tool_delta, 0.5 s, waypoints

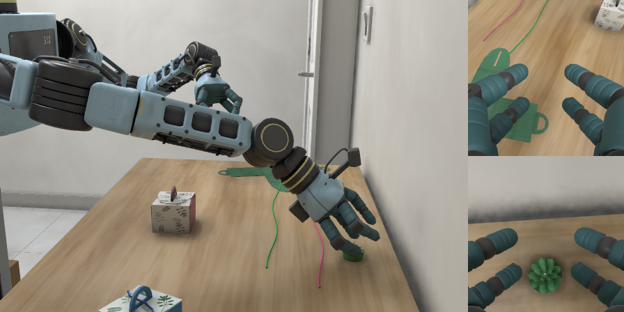R 215 353 767, 74 67 -12, -17 0 -99, 44, tips 18 -30 115, 19 30 114, -19 31 115, -19 -30 114. L -25 256 1197, 26 57 -78, -95 0 -32, 32, tips 19 24 131, 19 -24 131, -19 -24 131, -19 25 131. Base. Camera 1237, 0 27 96, 100 -1 0

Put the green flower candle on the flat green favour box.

R488500515500500500499t500499500i500501501m500499499r500500500 L500500500500500500499t500500500i500500500m500500500r500500500 B500500500
